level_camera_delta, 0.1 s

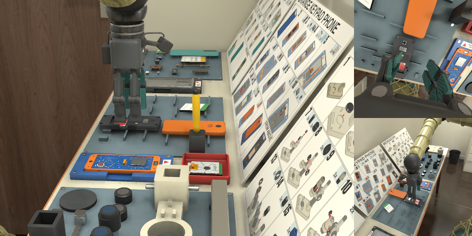R -94 344 862, 0 100 0, -7 0 -100, 62. Base. Camera 404, 0 39 92, 100 0 0

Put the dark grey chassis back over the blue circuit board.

R495505526500500500500 B500500500
